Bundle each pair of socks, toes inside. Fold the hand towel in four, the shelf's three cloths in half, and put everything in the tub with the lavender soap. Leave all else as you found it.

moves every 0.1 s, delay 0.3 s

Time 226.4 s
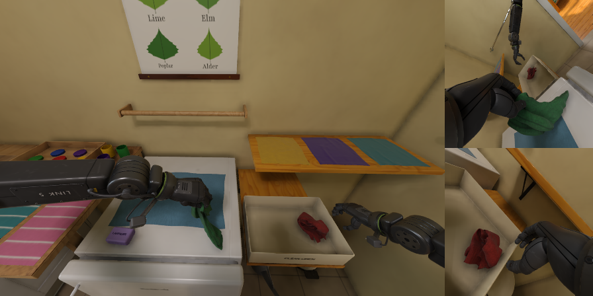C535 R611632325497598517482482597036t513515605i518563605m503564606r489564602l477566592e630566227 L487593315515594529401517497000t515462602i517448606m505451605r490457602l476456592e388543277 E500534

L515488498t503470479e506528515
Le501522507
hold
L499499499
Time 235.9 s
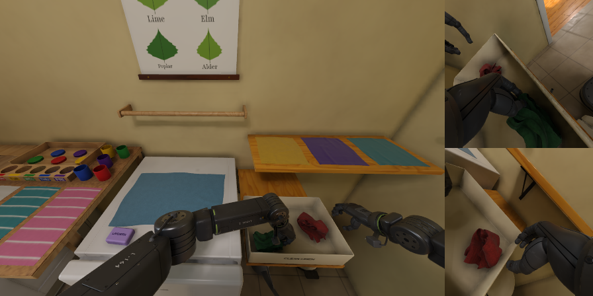C535 R611633325497598517482482597036t513515605i518563605m503564606r489564602l477566592e630566227 L555653316476597501403476503000t516461602i519448607m501454604r490458602l476457592e473596295 E500534

L501500500
L503502500
L506503500
L507503500
L506502500
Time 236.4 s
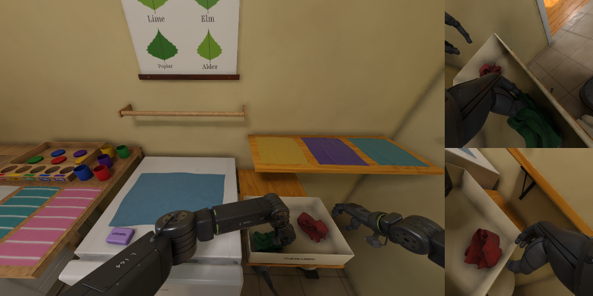C535 R611633325497598517482482597036t513515605i518563605m503564606r489564602l477566592e630566227 L555653316476597501403476503000t516461602i519448607m502455604r490459602l476458592e473596295 E500534

hold
hold
hold
hold
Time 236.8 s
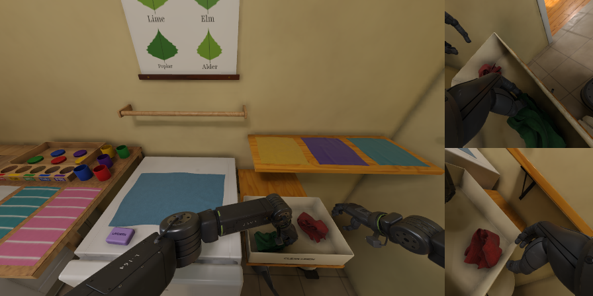C535 R611633325497598517482482597036t513515605i518563605m503564606r489564602l477566592e630566227 L557654316475597501403475503000t517461602i519448607m502455604r490459602l476458592e476595294 E500534

hold
Lt502470480i497525488m502509495r500499500l500499500
Lt499485492i498515494m502502498r499494500l500495500
Lt497506500i499502498m501493500r500488501l500488500
Lt496515502i499496499m501490501r500485501l500487500
Lt496517503i499496499m501491501r500490500
Lt497515502i499495500m501494501r500495499l501495500
Lt499506501i500498500m500498500
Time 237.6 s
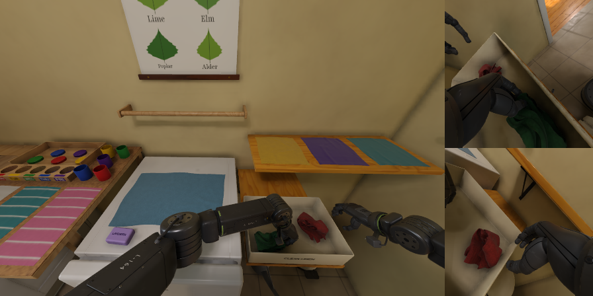C535 R611633325497598517482482597036t513515605i518563605m503564606r489564602l477566592e630566227 L557654316476597501403476503002t516464602i518449606m503450605r489451603l476450592e477595294 E500534

Lt500500499
Lt500498500m500501500l500499500
Lm500501500
Lt500499500
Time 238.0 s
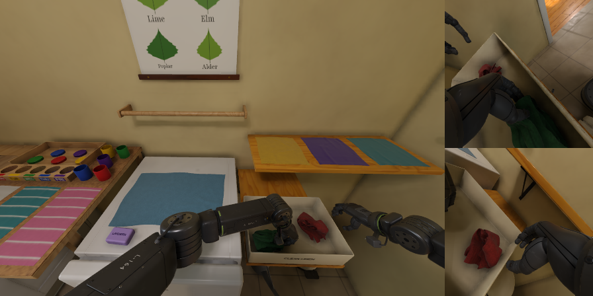C535 R611633325497598517482482597036t513515605i518563605m503564606r489564602l477566592e630566227 L557654316476597501403476503023t512479605i517444605m504443606r489444602l477443592e477595294 E500534

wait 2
L503498499500501498500t500501500i500499500m500499500r500499500l500499500
L505496499500501496500t500502500i500498500m500498500r500498500l500498500
L507493499500500494500
L505491500500500493500t500502500m500498500r500498500l500498500
L502488500500500492500i500499500
L500486500500500492500t500502500i500499500m500499500r500499500e486498507
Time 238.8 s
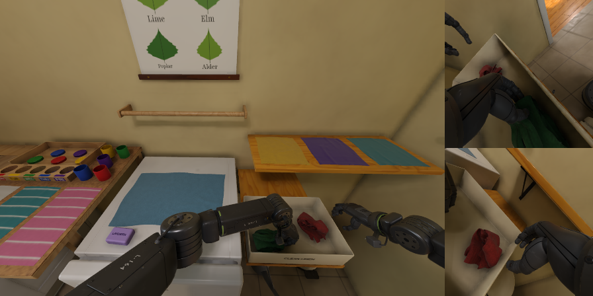C535 R611633325497598517482482597036t513515605i518563605m503564606r489564602l477566592e630566227 L559653316478598501403478504023t512478604i518443605m503443606r489443602l477441592e477595293 E500534

L498483500500499492500l500499500e483497508
L497480500500499491500i500498500m500499500r500499500l500498500e482494510
L496478500499499491500e480495509
L495476500499499490500t500502500i500498500m500498500r500498500l500498500e479494510
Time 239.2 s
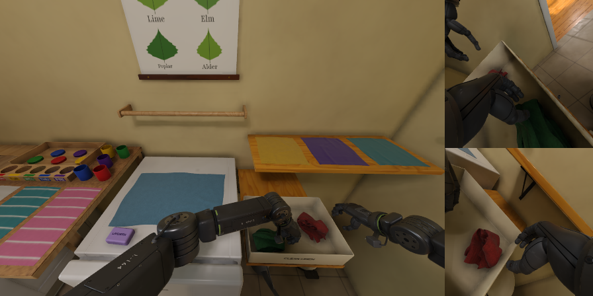C535 R611633325497598517482482597036t513515605i518563605m503564606r489564602l477566592e630566227 L560650316485599501401485504025t512480604i518442605m503442606r489441602l477440592e474596294 E500534

L492475500499499489500e474495510
L487473500500499488500t500502500i500498500m500498500r500498500l500498500e468494510
L480471501500499487500e462496509
L474469502500499487500t500502500m500498500r500498500l500498500
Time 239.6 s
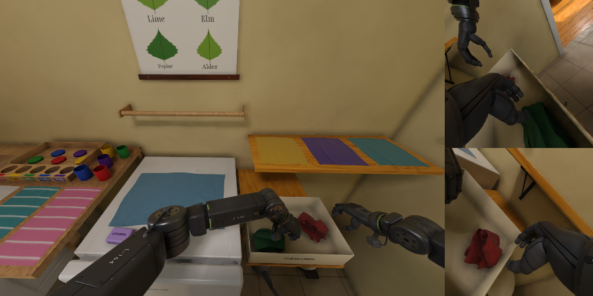C535 R611633325497598517482482597036t513515605i518563605m503564606r489564602l477566592e630566227 L560643317496600500400496503028t512481604i518440605m503440606r489440602l477438592e467594298 E500534

L469467502499499487500i500499500
L467467502499499488500
L475476501
L486487500
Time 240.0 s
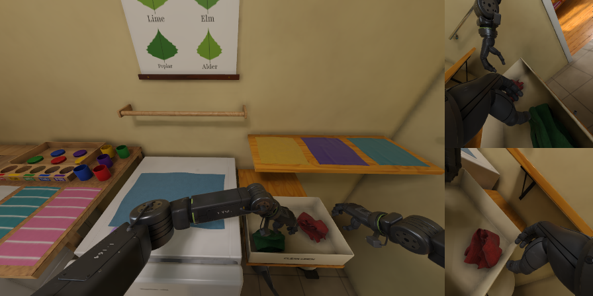C535 R611633325497598517482482597036t513515605i518563605m503564606r489564602l477566592e630566227 L555634317510599501401510501032t512483604i518438605m503438606r489438602l477436592e455592301 E500534

L495496499500500499500
hold
hold
hold
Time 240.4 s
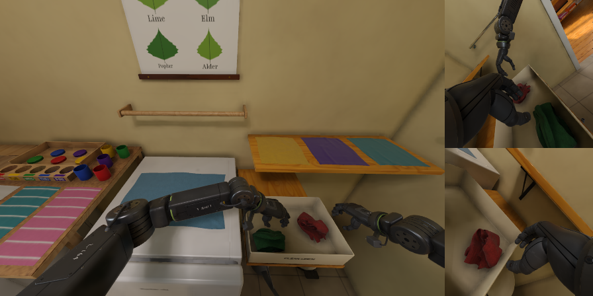C535 R611633325497598518482482597036t513515605i518563605m503564606r489564602l477566592e630566227 L547625318521598500402521500034t512484604i518437605m503437606r489437602l477435592e444592301 E500534

hold
hold
L499500500
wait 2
L499499499
hold
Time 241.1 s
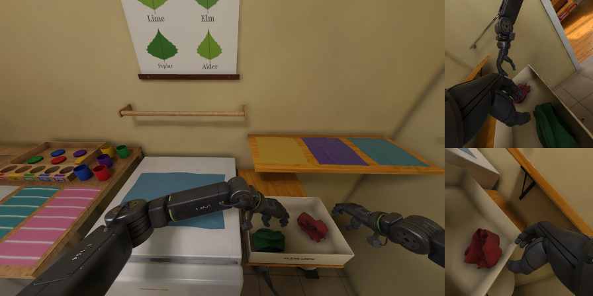C535 R611633325497598517482482597036t513515605i518563605m503564606r489564602l477566592e630566227 L546625318521598500402521500034t512484604i518437605m503437606r489437602l477435592e443593301 E500534

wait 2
R497500500
R493501501500498501500
R489502502500497501500e500502506
R485502503500496502500e500502508
R481502505500495503500e500503509
R479503506499494503500e500502513
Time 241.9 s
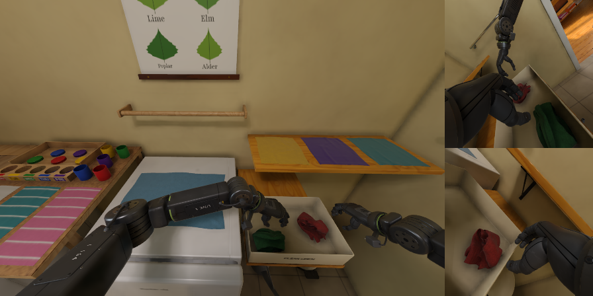C535 R610633325497598517482482597036t513515605i518563605m503564606r489564602l477566592e630566228 L546625318521598500402521500034t512484604i518437605m503437606r489437602l477435592e443593301 E500534

R478503506499493502500e500500515
R478502506499492502500e500498515
R480500504500492501500e500496514
R483499504500492500500e500493513
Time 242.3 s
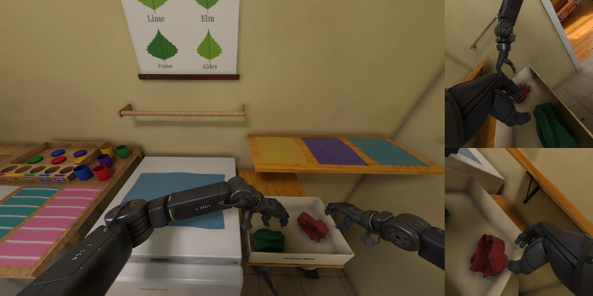C535 R605634327493598517477482596036t513515605i518563605m503564606r489564602l477566592e630567231 L546625318521598500402521500034t512484604i518437605m503437606r489437602l477435592e443592301 E500534

R488499502499493499500e500492512
R493498501499494499500e500489511
R498497499499496498500e500488508
R502496497499497498500
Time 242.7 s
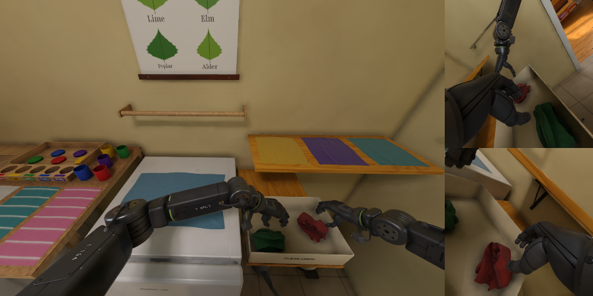C535 R598635329491598515468483593036t513515605i518563605m503564606r489564602l477566592e630566237 L546625318521598500402521500034t512484604i518437605m503437606r489437602l477435592e443593301 E500534

R506496496499498498500
R509497495499499498500
R510497495500500498500e501490498 Le501500501
R510497494e501491497
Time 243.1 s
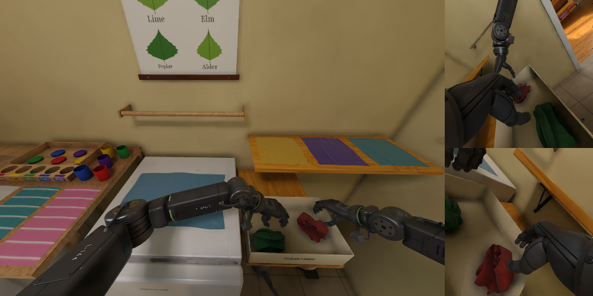C535 R597635329492599514463484592036t513515605i518563605m503564606r489564602l477566592e630563239 L546626318521598500402521500034t512484604i518437605m503437606r489437602l477435592e443593301 E500534

R510496495500501499500e501495495 Le502501501
R509497494
R506498496500501499500
R503499497
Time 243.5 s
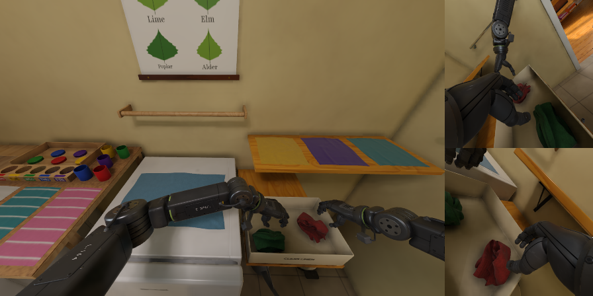C535 R600634328493599513462485591036t513515605i518563605m503564606r489564602l477566592e630559239 L546626318521598500402521500034t512484604i518437605m503437606r489437602l477435592e443592301 E500534

hold
hold
R499499499
hold
